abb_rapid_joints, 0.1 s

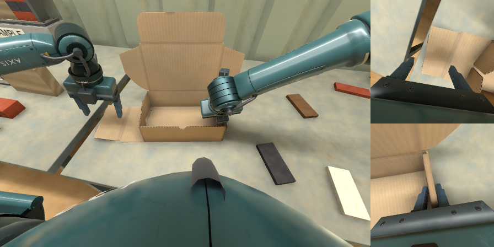R joints 113 15 -126 114 -114 66 -84, 468 -71 873, 53 -11 -84, 12 -97 20, 22. L joints 97 64 -96 117 -91 96 -120, 396 299 915, -1 14 -99, 13 -98 -14, 88. Torso joints 334. Base. Head 6 51. Camera 102 8 1256, 63 7 -78, 11 -99 0
T_ROB_R: MoveAbsJ [112.8,15.5,-125.9,114.3,-114.5,66.2,-83.8], vmax, fine, tool0;
T_ROB_R: g_MoveTo 21.6;
T_ROB_L: MoveAbsJ [96.5,63.6,-95.5,117.0,-91.4,96.0,-119.5], vmax, fine, tool0;
T_ROB_L: g_MoveTo 87.6;
Set_torso [334.2];
Set_base [0.0,0.0,0.0];
Set_head [6.1,51.1];

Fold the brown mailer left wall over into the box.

T_ROB_R: MoveAbsJ [111.4,14.3,-127.4,114.0,-118.0,66.6,-81.2], vmax, fine, tool0;
T_ROB_R: g_MoveTo 18.6;
T_ROB_L: MoveAbsJ [95.9,68.7,-94.4,116.0,-89.6,93.6,-125.4], vmax, fine, tool0;
T_ROB_L: g_MoveTo 47.6;
Set_torso [333.2];
Set_head [6.1,51.0];
